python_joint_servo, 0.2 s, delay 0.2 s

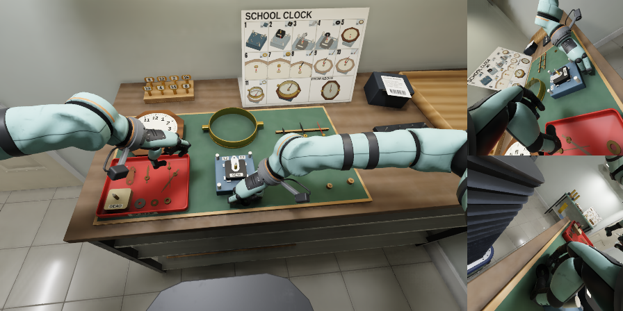R joints 69 57 -80 119 96 -47 -15, 363 -63 6, 3 1 -100, -13 99 0, 13, tips 14 22 89, 14 58 90, 6 37 59. L joints 77 70 -73 124 88 -52 31, 437 110 109, 1 -1 -100, -51 86 -1, 18, tips 14 -18 90, 14 -61 91, 5 -37 62. Torso joints 227. Base. Head -5 46. Camera 147 -6 520, 58 -6 -81, -8 -100 1
right.servo_j([1.197, 0.990, -1.397, 2.078, 1.676, -0.824, -0.256])
right.gripper.move(0.013)
right.move_thumb(0.014, 0.022, 0.089)
right.move_index(0.014, 0.058, 0.090)
right.move_middle(0.006, 0.037, 0.059)
left.servo_j([1.343, 1.217, -1.267, 2.169, 1.541, -0.911, 0.537])
left.gripper.move(0.018)
left.move_thumb(0.014, -0.018, 0.090)
left.move_index(0.014, -0.061, 0.091)
left.move_middle(0.005, -0.037, 0.062)
torso.move(0.227)
base.move(0.000, 0.000, 0.000)
head.move(-0.086, 0.801)

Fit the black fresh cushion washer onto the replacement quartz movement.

right.servo_j([1.209, 0.999, -1.393, 2.090, 1.685, -0.831, -0.245])
right.gripper.move(0.000)
right.move_thumb(0.014, 0.025, 0.090)
right.move_index(0.014, 0.055, 0.091)
right.move_middle(0.006, 0.037, 0.055)
left.servo_j([1.343, 1.218, -1.267, 2.170, 1.541, -0.911, 0.538])
left.move_thumb(0.013, -0.018, 0.091)
left.move_index(0.013, -0.061, 0.092)
